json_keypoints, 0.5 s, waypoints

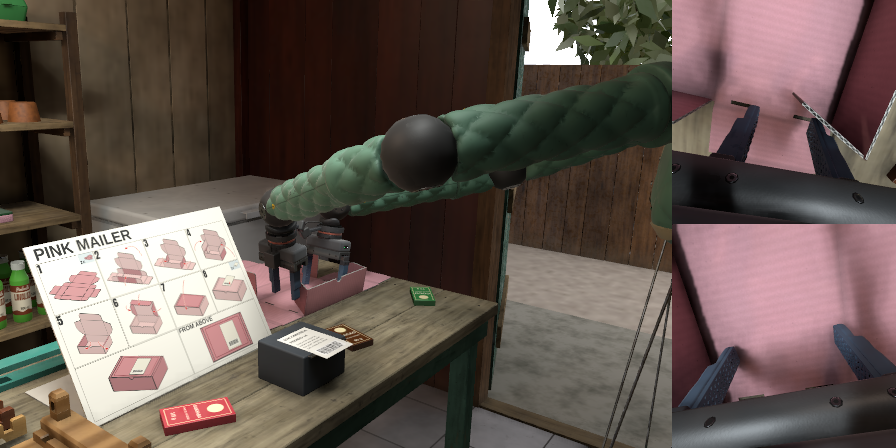R 877 242 16, 1 20 -98, 100 -6 0, 99. L 869 406 48, 4 -16 -99, -99 9 -5, 51. Base. Camera 24 1490 538, 53 -81 -23, -83 -55 2
{"right": {"points": [875.1, 217.9, 133.8, 817.0, 245.6, 16.2, 936.1, 238.3, 16.2]}, "left": {"points": [863.9, 425.3, 165.9, 833.2, 408.6, 45.8, 903.8, 402.6, 49.5]}, "base": [0.0, 0.0, 0.000]}

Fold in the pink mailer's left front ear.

{"right": {"points": [874.7, 217.6, 112.2, 816.2, 246.0, -5.2, 936.0, 238.7, -5.3]}, "left": {"points": [839.9, 398.1, 145.9, 808.6, 372.3, 27.5, 879.1, 366.1, 31.5]}, "base": [0.1, -0.1, 0.000]}
